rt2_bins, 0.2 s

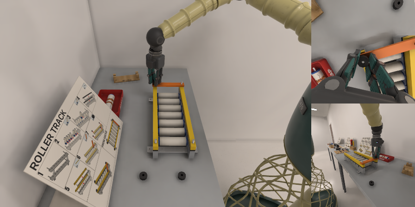R 769 -235 117, 0 0 -100, -97 23 0, 25. Base. Camera 466 578 665, 26 -73 -63, -93 -36 2

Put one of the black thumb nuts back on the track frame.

0 128 128 128 128 128 124 255 128 128 128
